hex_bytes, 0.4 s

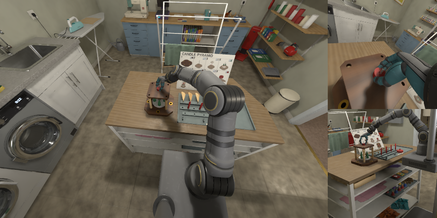R -33 526 552, -32 94 -14, -41 0 91, 23, tips 12 21 104, 20 55 105, 5 57 105. Base. Camera 709, 0 81 58, 100 0 0

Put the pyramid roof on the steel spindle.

7E380B85F800800800E6E800800800800800800800800800800800800
